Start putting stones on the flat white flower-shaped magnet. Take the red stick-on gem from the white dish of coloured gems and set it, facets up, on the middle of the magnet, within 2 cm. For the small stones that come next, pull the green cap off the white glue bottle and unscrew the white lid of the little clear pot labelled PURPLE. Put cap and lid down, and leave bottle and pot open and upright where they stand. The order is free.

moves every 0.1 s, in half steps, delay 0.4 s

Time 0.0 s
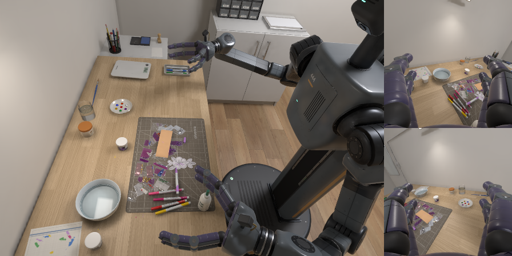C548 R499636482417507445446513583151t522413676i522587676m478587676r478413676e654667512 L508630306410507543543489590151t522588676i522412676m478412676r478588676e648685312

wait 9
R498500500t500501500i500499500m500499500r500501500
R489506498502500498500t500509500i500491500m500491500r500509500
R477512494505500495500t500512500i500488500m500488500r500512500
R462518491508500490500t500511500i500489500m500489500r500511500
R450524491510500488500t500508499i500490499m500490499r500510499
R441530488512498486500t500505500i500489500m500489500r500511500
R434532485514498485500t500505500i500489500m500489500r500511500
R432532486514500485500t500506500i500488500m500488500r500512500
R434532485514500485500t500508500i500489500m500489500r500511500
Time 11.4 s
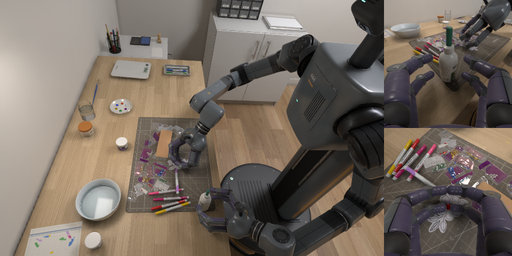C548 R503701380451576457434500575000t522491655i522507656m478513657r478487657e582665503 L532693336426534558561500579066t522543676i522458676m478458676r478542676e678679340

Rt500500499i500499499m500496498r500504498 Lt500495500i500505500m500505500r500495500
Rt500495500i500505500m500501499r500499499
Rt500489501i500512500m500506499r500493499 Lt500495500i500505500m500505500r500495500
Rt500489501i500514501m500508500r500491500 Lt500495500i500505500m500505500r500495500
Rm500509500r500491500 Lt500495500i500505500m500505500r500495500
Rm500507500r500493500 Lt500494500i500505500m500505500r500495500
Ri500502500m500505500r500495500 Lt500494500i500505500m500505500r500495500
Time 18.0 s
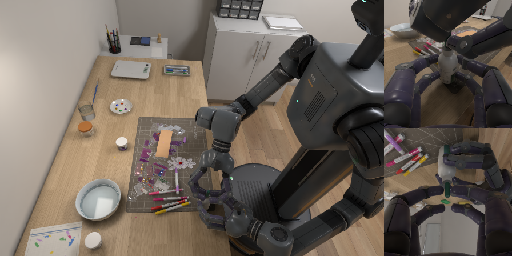C548 R529675331485579441597501476010t522485656i522514656m478513656r478487656e580678452 L532693336426534558561500579032t522525676i522473675m478473675r478526675e678679340

Rt500502498i500496498m500498498r500502498
Rt500506497i500492496m500495496r500505496
Rt500508496i500489494m500492494r500508494
R500498500i500489494r500508495
R498494500t500507496i500489494m500492495r500509495
R498486500
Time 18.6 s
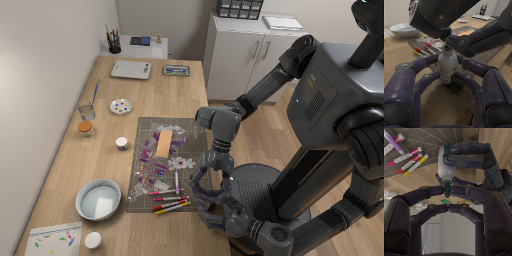C548 R529675331485579441597501476006t522486656i522512656m478507655r478492655e580678452 L532693336426534558561500579032t522525676i522473675m478473675r478526675e678679340

R500478500
R500470500
R500468500t500505498i500492496m500495498r500505498
R500468500t500503499i500494497m500497499r500503499
R500480500
hold
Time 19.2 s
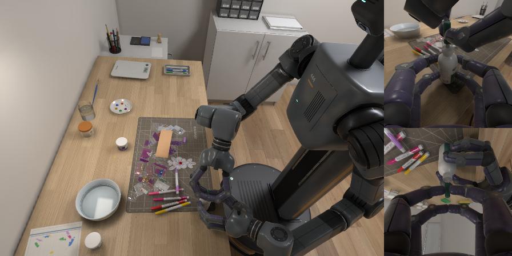C548 R529672331485579440597501476005t522487656i522511656m478507654r478492654e578677451 L532693336426534558561500579032t522524676i522473676m478473675r478526675e678679340

hold
hold
R497500517498508500500i500495498m500497499r500503499e512510508 Lt500492498i500511497m500511497r500489497
R493502538498516500500t500503498m500498499r500502499e520516523 Lt500499500i500501500m500501500r500499500
R486512557498522500500i500496498e528520542 Lt500501500i500499500m500499500r500501500
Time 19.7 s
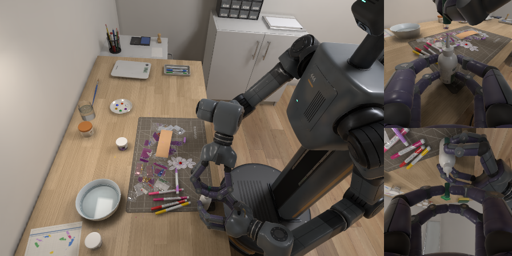C548 R529667331485579441597501476006t522487657i522511656m478507655r478492655e576675449 L532693336426534558561500579032t522524676i522473676m478473675r478526675e678679340

R482528570498528500500i500495497e523516571 Lt500502500i500497500m500497500r500503500
R481550573498530500500i500496497m500498499r500502499e522512589 Lt500504500i500497500m500497500r500503500
R480566571498530502500e540516584 L502500500t500509500i500492500m500492500r500508500
R484574568498528502500 L514496489t500514500i500488500m500488500r500513500
R487574561498526500500 L529490479i500490500r500511500
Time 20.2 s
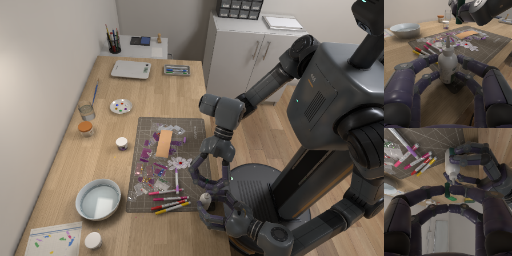C548 R526670342475578442592500461006t522487656i522512657m478508655r478492655e581679459 L532693336426534558561500579036t522527676i522471676m478471676r478528676e678679340

R488570547498520500500t500502499 L539486471
R491566530500512502500 L543480466
R497558515500506502500 L539462469
R501546504500502500500 L534438474500500500500e519486492
R500532502 L527420479e512490486
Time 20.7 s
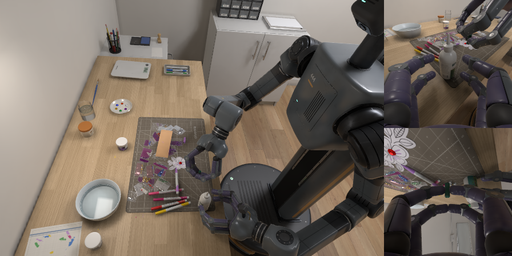C548 R521689359461576449580500440006t522487656i522512656m478508655r478492655e594683477 L537691332426534558561500579063t522541676i522459676m478459676r478541676e681677340

R498518500 L520412484e506494477
R500508500 L516412487e503496473
L514420489500500500500e499498474
L511440492
L507460495
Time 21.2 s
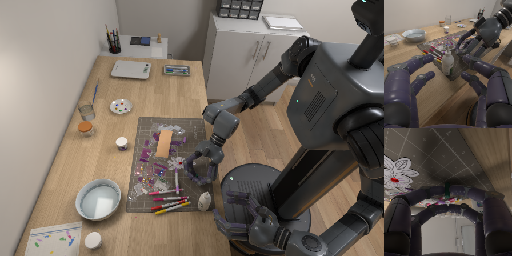C548 R520700361459576450578501438006t522486657i522512656m478508655r478492655e599684481 L546674325426534557561500579064t522542676i522459676m478459676r478541676e686673336

R500500500 L504480497
L500494498
hold
hold
Ri500497499m500499499r500501499
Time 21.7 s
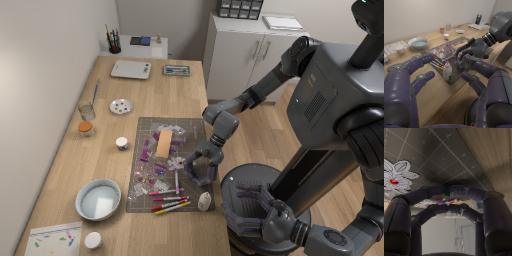C548 R521700361459576450578501438006t522486657i522512656m478508655r478492655e599684481 L548660323426535557561500579064t522542676i522459676m478459676r478541676e686673331

Rt500501500i500499500r500501500
Rt500499500i500501500m500501500r500499500
Rt500498500i500502500m500502500r500498500
Rt500496500i500503500m500504500r500496500
Rt500495500i500504500m500505500r500495500
Rt500493499i500508499m500511500r500489500
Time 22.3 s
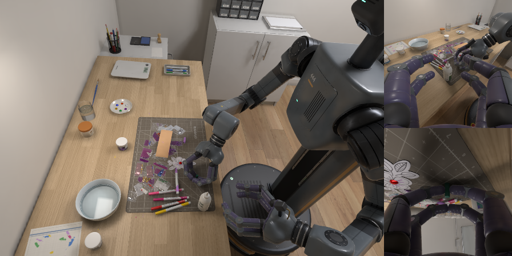C548 R521700361459576450578501438009t522485657i522513657m478509656r478491656e599684481 L548660323426534557561500579064t522542676i522459676m478459676r478541676e686673331

R500500500t500496499m500510500
hold
hold
hold
hold
R500498500
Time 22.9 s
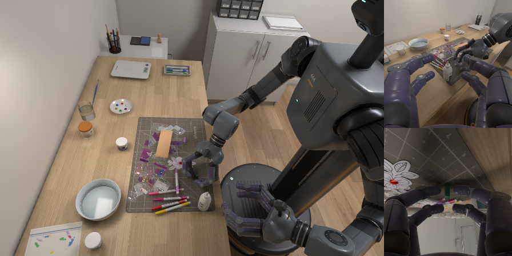C548 R521700361459576450578501438024t522478656i522521656m478520655r478480656e599684481 L548660323426534557561500579064t522542676i522459676m478459676r478541676e686673331

R500484500
R500468500
R494452503
R487442506
R481436509
R478438512
R479450510
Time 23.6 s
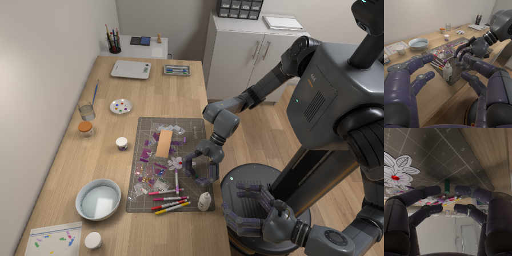C548 R520694361459576450578501437024t522478656i522522656m478521656r478479656e597684480 L548660323426534557561500579064t522542676i522459676m478459676r478541676e686673331

R487466506
R492484503
hold
R500500500
hold
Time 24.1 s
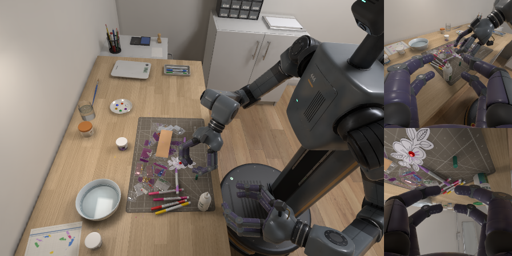C548 R516680364459576450578500438024t522478656i522522656m478521656r478479656e589681477 L548660323426534557561500579064t522542676i522459676m478459676r478541676e686673331

Ri500500501m500501501r500499501
Rt500493508i500507508m500508508r500492508
Rt500475518i500527519m500528519r500472519
Rt500451520i500544520m500544520r500456520
Rt500448512i500551512m500551512r500449512
Ri500536503r500464503
Rt500480498i500524498m500524498r500476498
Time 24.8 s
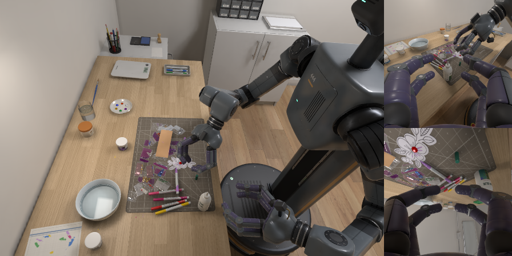C548 R515679364459576450578501438042t522469665i522531665m478531665r478470665e589681477 L548660323426534557561500579064t522542676i522459676m478459676r478541676e686673331

hold
hold
hold
R489498506501506496500t500510500i500494500m500494500r500506500 Lt500494500i500505500m500505500r500495500
R476496513501514492500t500515500i500488500m500488500r500512500
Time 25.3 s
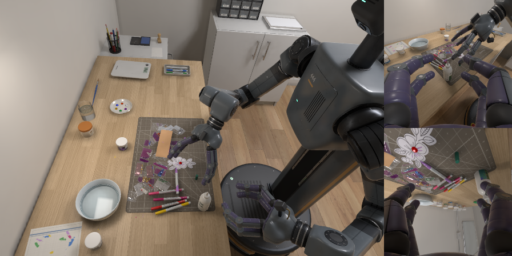C548 R515679364459576450578501438151t522414676i522586676m478586676r478414676e589681477 L548660323426534557561500579064t522542676i522459676m478459676r478541676e686673331

R462492517502520487500t500512500i500489500m500488500r500512500 Li500505500m500505500r500495500
R453490521503526483500t500507500i500489500m500489500r500511500e448474491 L498500502t500497499i500505499m500504499r500496499
R445490524505530481500t500504500i500489500m500489500r500511500e428456507 L484500513t500499500i500501500m500502500r500499500
R442490527505530481500t500504500i500489500m500489500r500511500e427448511 L466500526498500498500
R444490526503530481500t500505500i500489500m500489500r500511500e431446511 L446498540497498496500
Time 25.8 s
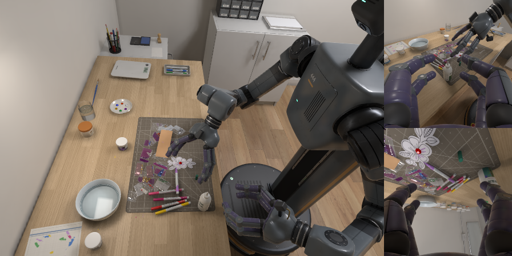C548 R510678366459579454572497431131t522426676i522577676m478576676r478424676e586680474 L548660323426534557561500579054t522536676i522463676m478463676r478537676e686673331

R444490526503530481500t500507500i500489500m500489500r500511500e436446507 L434498553
R444490526504530479500t500508500i500489500m500489500r500511500e445450498 L426498560498496498500
R444488526504528479500t500508500i500489500m500489500r500511500e448446495 L422500561497496496500
R444490526503528481500t500508500i500489500m500488500r500511500e449442501 L422500563497496496500e426528465
R442490529503530481500t500508500i500489500m500488500r500512500e455446496 L422502563497496496500e420528472
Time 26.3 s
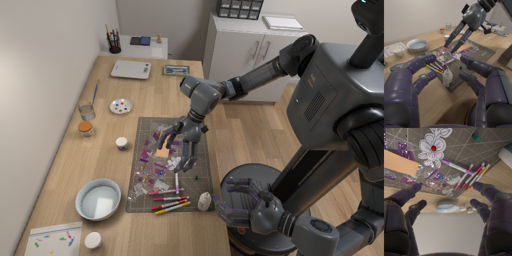C548 R495676374463587468548488413108t522434676i522561676m478560676r478440676e567667476 L537660332426536556560500580052t522535676i522464676m478465676r478536676e679677325

R442490527503530481500t500509500i500488500m500488500r500512500e457444489 L422502565497496496500e413526479
R444490526503530481500t500509500i500488500m500488500r500512500e460448483 L422500565497498496500e410522488
R444490526505530481500t500511500i500489500m500495500r500505500e467456474 L422502563497498496500e408520494
R442492527505530481500t500512500i500494500m500494500r500506500e467452474 L422502565497496496500e405518503
R440494527503530481500t500512500i500496500e467446477 L422504565497496496500e407516513
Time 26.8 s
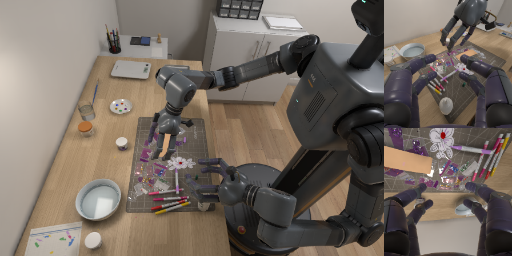C548 R478673382475595481516485402075t522448676i522542676m478542676r478459676e554652475 L513660351425540553557500582052t522535676i522464676m478465676r478536676e659684317

R435498532503530483500t500501499i500496499m500496499r500504499 L422508563497496496500e411512522
R431508533505530485500t500504499i500492498m500491498r500509498 L424516561497496496500e418506527
R425520536508530486500i500499500m500498500r500502500 L425526556497498496500e428504531
R429530533506526489500t500507499i500496499m500495499r500505499 L433534547498498498500
R435536532507522493500t500502501i500504501m500504501r500496501 L442538539498496498500
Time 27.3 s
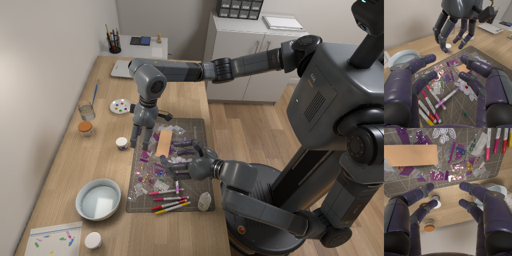C548 R464672389487599490488488402052t522462676i522534676m478534676r478466676e545638467 L494662366425544550555500583052t522535676i522464676m478465676r478536676e633688318

R444532526506518497500t500501500 L455534531
R457524520506512499500t500500501 L467526522500498498500
R476514513504508501500 L480516514e485500517
R491504504
R496502501500500502500
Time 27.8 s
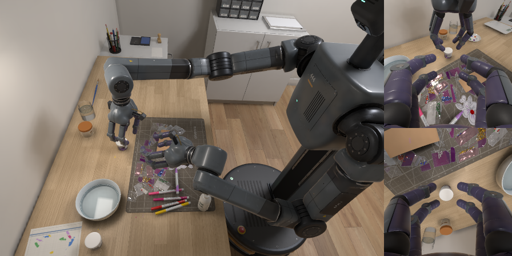C548 R446680399497600497464496407047t522466676i522532676m478532676r478468676e540623452 L477670378425547547553501585052t522535676i522464676m478465676r478536676e618689325

hold
L500500500
R500500500
R498510502500500502500
R496528503
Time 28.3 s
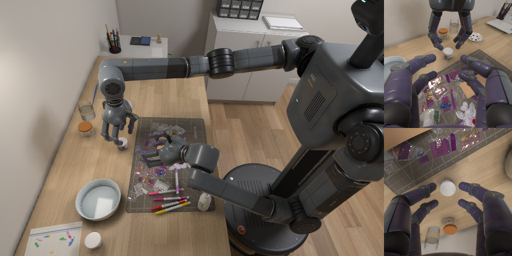C548 R442682400498600499461498408048t522466676i522533676m478534676r478467676e540619448 L474672380425547546553500585052t522535676i522464676m478465676r478536676e616689327

R496540501498500502500
R496538499
R498532500
R500524500500500502500
R502516500
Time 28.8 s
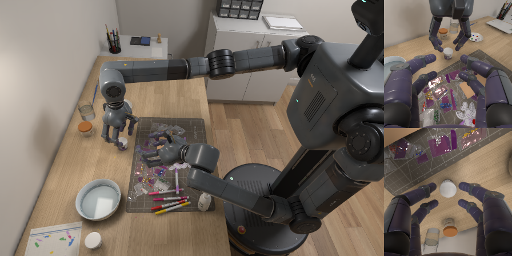C548 R442687400496600499461497408048t522466676i522533676m478534676r478467676e540621448 L474672380425547546553500585052t522535676i522464676m478465676r478536676e616689327

hold
hold
hold
Rt500506500i500495500m500495500r500505500
hold
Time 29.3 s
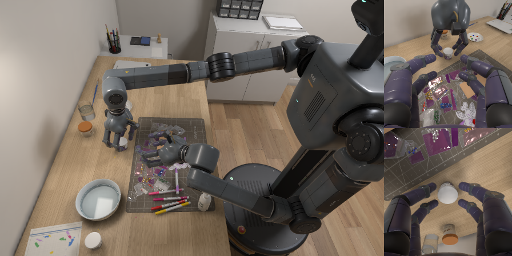C548 R442693400495600499461497408048t522466676i522533676m478534676r478467676e540623448 L474673380425547546553500585052t522535676i522464676m478465676r478536676e616689327

Rt500506500i500495500m500495500r500505500
Rt500506500i500495500m500495500r500505500
Rt500506500i500495500m500495500r500505500
Rt500506500i500495500m500495500r500505500
Rt500506500i500495500m500495500r500505500
Rt500501500i500494500m500499500r500505500
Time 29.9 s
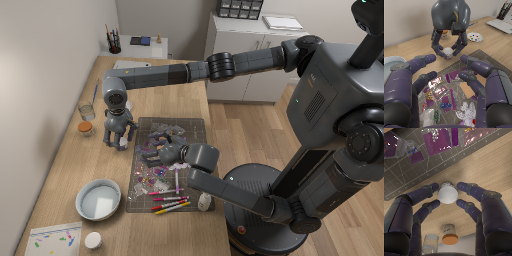C548 R442693400495600499461497408035t522474676i522528676m478528676r478472676e540623448 L474673380425547546553500585052t522535676i522464676m478465676r478536676e616689327

Rt500502499i500498499m500498499r500501499
Rt500513494i500482493m500481493r500517493
Rt500525489i500467485m500466485r500532485
Rt500531485i500458478m500458478r500541478
R500496500m500460479r500539480
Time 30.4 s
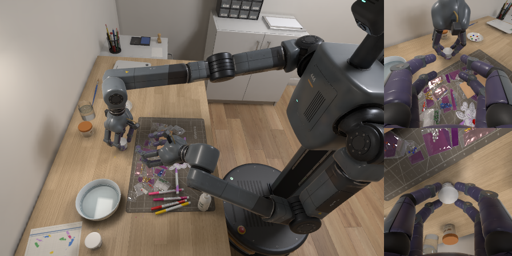C548 R442693400495600499461497408026t522478677i522523677m478525676r478477676e540623448 L474672380425547546553500585052t522535676i522464676m478465676r478536676e616689327

R500480500t499528486
R504460497
R515440491500500498500
R527428483
R535420477501500496500
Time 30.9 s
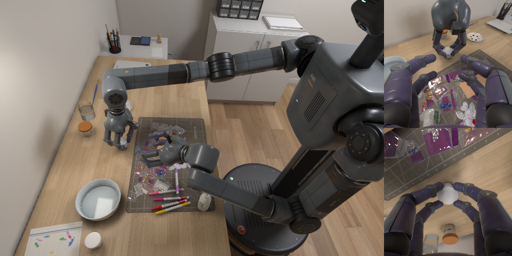C548 R442691400495600499461497408018t524483675i522520675m478521675r478480675e540623448 L474673380425547546553500585052t522535676i522464676m478465676r478536676e616689327

R540418474
R545416469501500496500
R551426466501500496500
R562446460501500496500
R567470457501500496500
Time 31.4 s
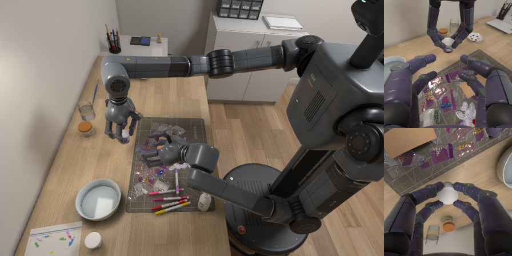C548 R449672396497600499461498408018t524483675i522520675m478521675r478480675e540622453 L474673380425547546553500585052t522535676i522464676m478465676r478536676e616689327

R562488460
R551496468
R538500477
R525502483
R512500490t497526486i501461478m501461479r501539479
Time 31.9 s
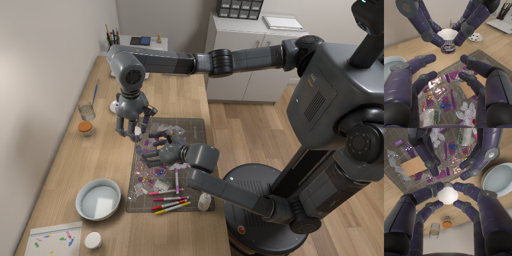C548 R465659386498600500461499408018t524483675i522520675m478521675r478480675e540624455 L474672380425547546553500585052t522535676i522464676m478465676r478536676e616689327

R506500497i501461478m501461479r501539479
R502500500t497526487i501461479m501461480r501539480
Ri501461479m501461479r501539480
Ri501461479m501461479r501539480 Lt500494500i500505500m500505500r500495500
Ri502461479m502461479r502539480
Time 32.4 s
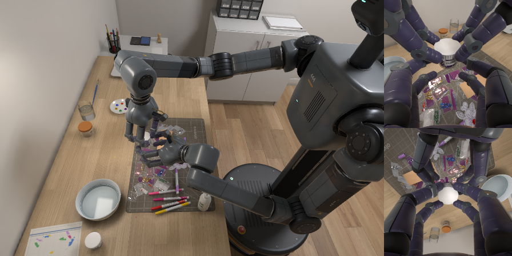C548 R471659382499600500461500408018t524483675i522520675m478521675r478480675e541627455 L474672380425547546553500585052t522535676i522464676m478465676r478536676e616689327

Ri502461479m502461479r502539480 Lt500494500i500505500m500505500r500495500
Ri502461479m502460479r502539480 Lt500494500i500505500m500505500r500495500
Ri502461479m502460479r502539480 Lt500494500i500505500m500505500r500495500
Ri502461479m502460479r502539480 Lt500499500i500501500m500505500r500495500
Ri502461479m502460479r502539480 Lt500500499m500505500r500495500
Ri502461479m502460479r502539480 Lm500505500r500495500
